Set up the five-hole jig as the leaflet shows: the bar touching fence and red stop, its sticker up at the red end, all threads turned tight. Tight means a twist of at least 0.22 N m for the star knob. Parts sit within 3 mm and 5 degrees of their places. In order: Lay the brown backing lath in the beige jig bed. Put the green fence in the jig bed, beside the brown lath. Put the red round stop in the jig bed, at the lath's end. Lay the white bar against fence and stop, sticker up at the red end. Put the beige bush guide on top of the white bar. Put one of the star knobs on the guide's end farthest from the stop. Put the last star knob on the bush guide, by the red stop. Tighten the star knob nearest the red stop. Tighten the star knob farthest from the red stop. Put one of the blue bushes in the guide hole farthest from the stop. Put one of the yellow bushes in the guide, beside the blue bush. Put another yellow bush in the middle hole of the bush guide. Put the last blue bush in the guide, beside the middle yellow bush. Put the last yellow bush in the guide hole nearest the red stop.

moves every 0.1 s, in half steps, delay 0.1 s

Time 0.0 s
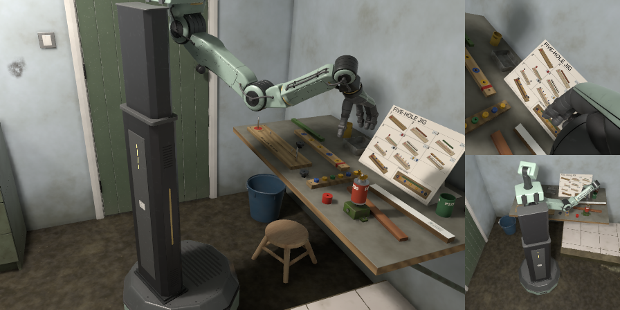C526 R607636584500600500576500565115t519487648i527625649m505626650r484626645e526615608

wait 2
Ri501500500m501500500r500488501
Ri502500500m502500500r500451492
Ri503500500m502500500r502430465
Rm502500500r503442438
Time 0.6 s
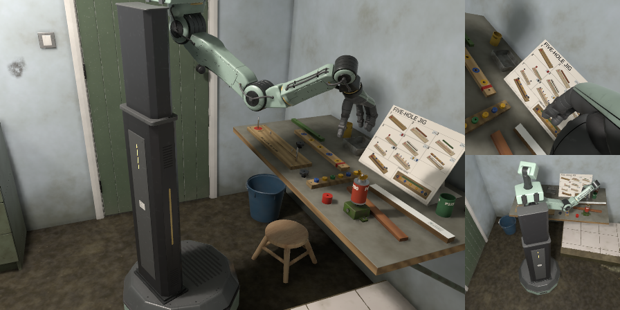C526 R607636584500600500576500565115t519487648i529625649m507626650r483590643e526615608

Rr503474446
Rr501495471
hold
hold
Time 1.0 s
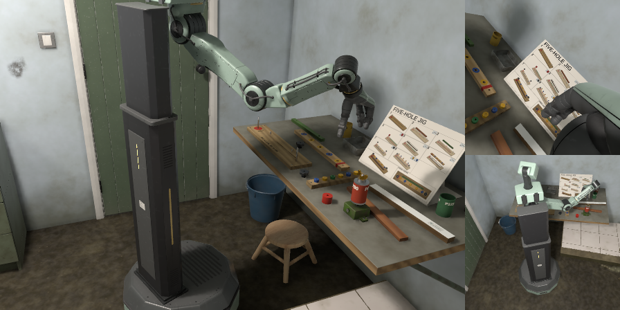C526 R607636584500600500576500565115t519487647i530625649m508626650r486548581e526615608

Rr500500499 B500500498
B500500494
B500500489
B500500483
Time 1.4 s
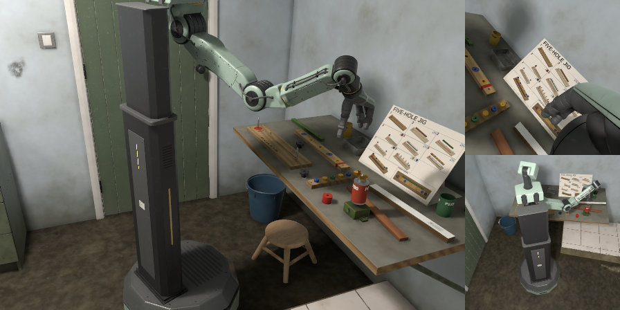C526 R606636581500600500577500564115t519487647i530625649m508626650r487548580e525615606

B500500477
R499500498 B500500472
B500500467
R499500498 B500500462
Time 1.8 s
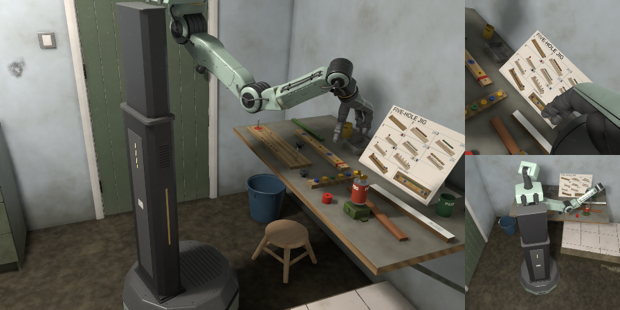C526 R599636567500600500582500557115t519487647i530625649m508626650r487548580e521615600

B500500458
B500500453
B500500449
R499498498 B500500446
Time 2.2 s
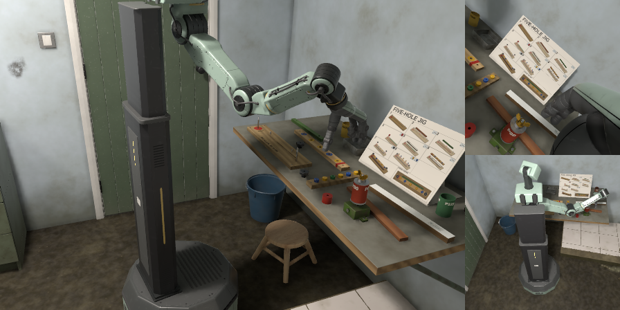C526 R586636545500600500589500545115t519487647i530625649m508626650r487548580e513615588

B500500443
B500500439
B500500437
R498500501 B500500435
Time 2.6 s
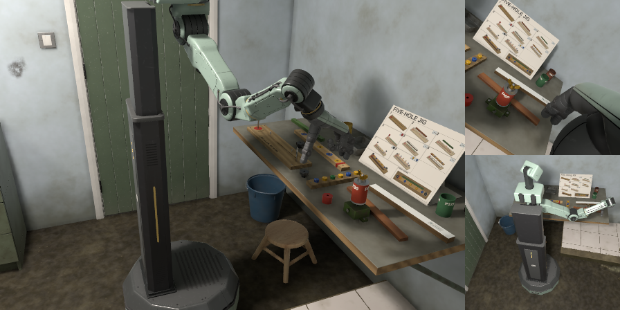C526 R564636520500600500596500528115t519487647i530625649m508626650r487548580e501614576

B500500433
B500500432
B500500432
B500500431
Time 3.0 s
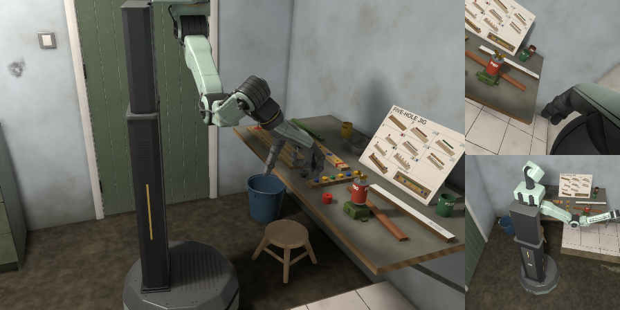C526 R534636497500600500600500507115t519487647i530625649m508626650r487548580e484615565

B500500431
B500500432
B500500433
B500500435
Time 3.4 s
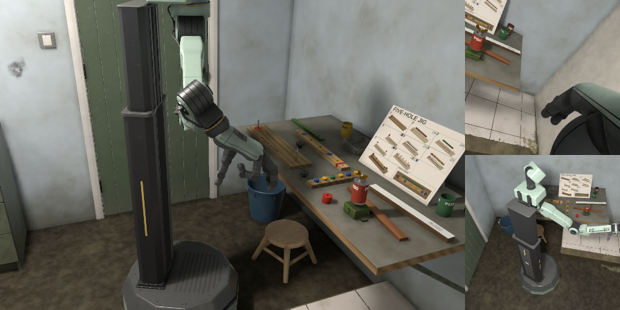C526 R500636481500600500599500486115t519487647i530625649m508626650r487548580e465615558

B500500437
B500500439
B500500441
B500500445
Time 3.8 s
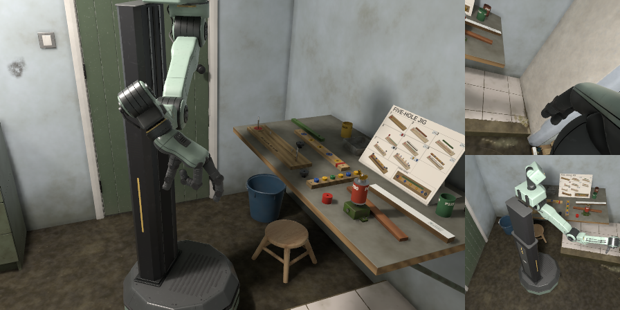C526 R467636473500600500595500468115t519487647i530625649m508626650r487548580e447615555

B500500449
B500500452
B500500456
R503500500 B500500461
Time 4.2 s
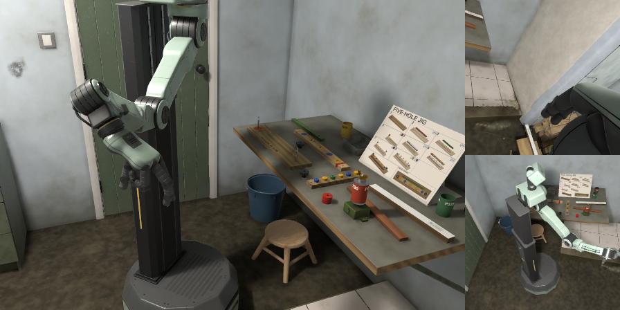C526 R441636471500600500589500454115t519487647i530625649m508626650r487548580e433615555

B500500466
B500500471
B500500477
B500500482
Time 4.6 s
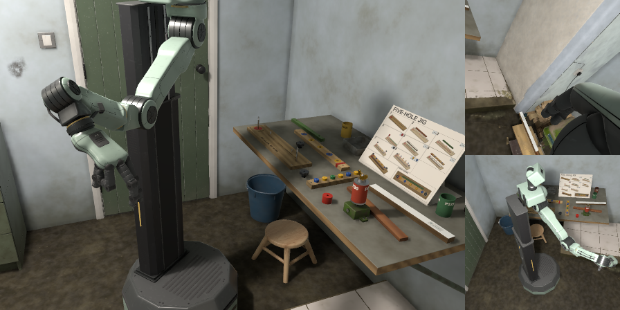C526 R424636472500600500584500446115t519487647i530625649m508626650r487548580e425615556

R503500500 B500500487
B500500493
B502500498
B511500500
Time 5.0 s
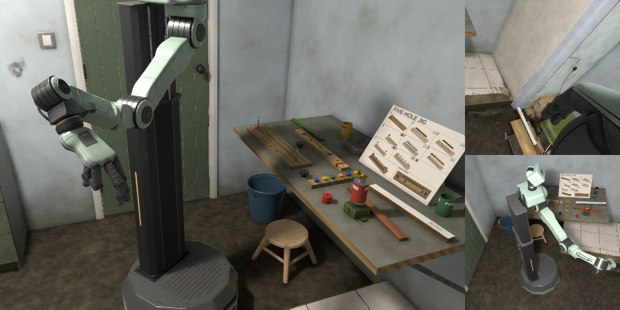C526 R420636472500600500583500444115t519487647i530625649m508626650r487548580e422615557

B524500501
B536500501
B545500501
B550500501
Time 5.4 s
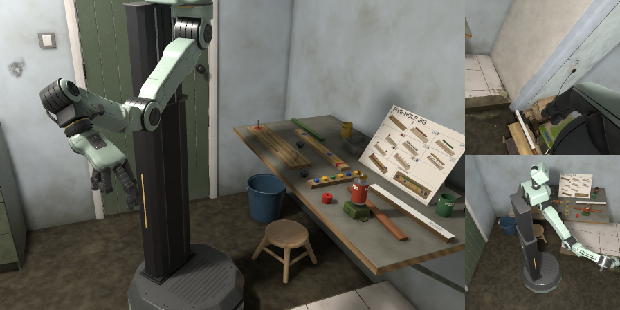C526 R430636466500600500583500444115t519487647i530625649m508626650r487548580e430615551

B550500500
B545500500
B537500500
B525500500
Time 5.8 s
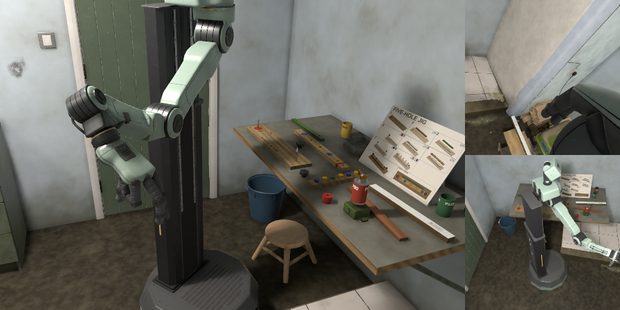C526 R450636452500600500583500444115t519487647i530625649m508626650r487548580e451615537

B512500500
hold
hold
hold
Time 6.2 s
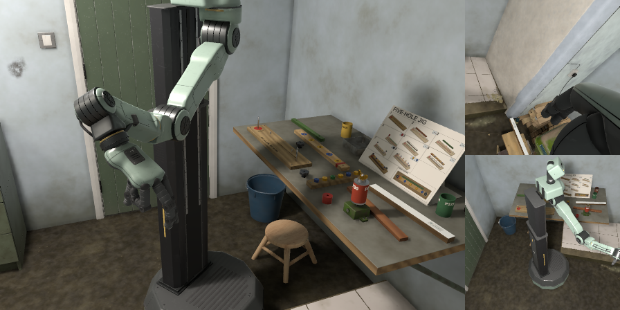C526 R452636451500600500583500444115t519487647i530625649m508626650r487548580e454615535

hold
hold
hold
hold
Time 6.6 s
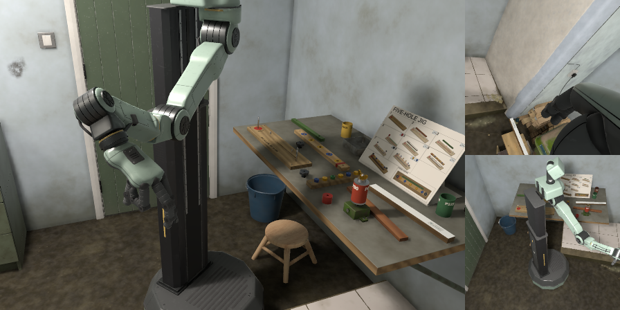C526 R452636451500600500583500444115t519487647i530625649m508626650r487548580e454615535

hold
R500504500
R502516499e500516500
R503528500e500530500
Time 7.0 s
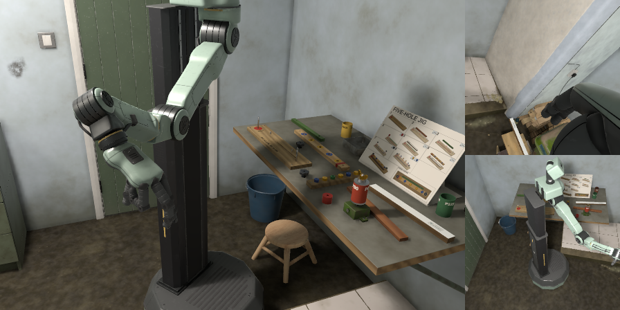C526 R452637451500600500583500444115t519487647i530625649m508626650r487548580e454616535

R501538502e500540500
R500546500e501544502
R500550500e500546503
R500548500e501544502
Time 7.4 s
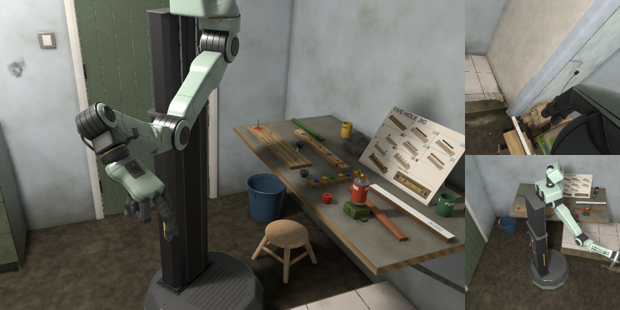C526 R452646451500600500583500444115t519487647i530625649m508626650r487548580e454623536

R500542500e500542500
R500540500e500542500
R500540500e500542500
R500540500e500542500
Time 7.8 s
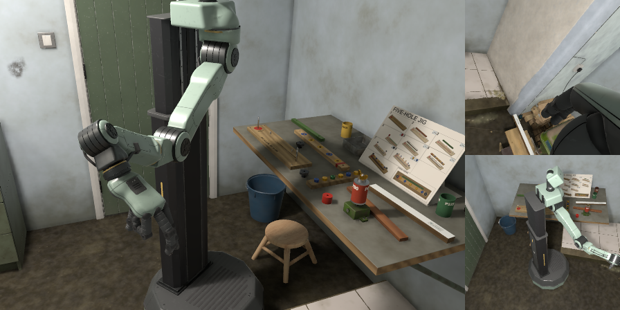C526 R452657451500600500583500444115t519487647i530625649m508626650r487548580e454635536

R500542500e500542500
R501542502e500542500
R500538503e500540500
R500536500e500538500
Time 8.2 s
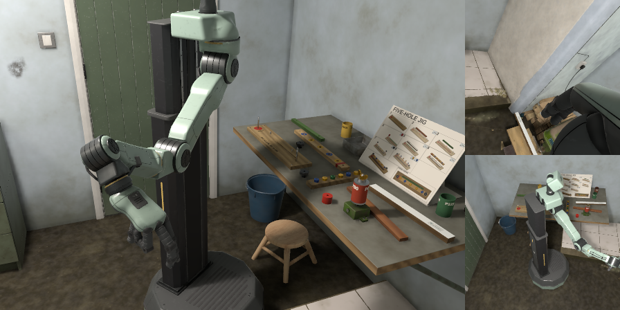C526 R452666451500600500583500444115t519487647i530625649m508626650r487548580e454644536

R500538500e500538500
R500538500e500538500
R500532500e499536498
R500520500e497528497
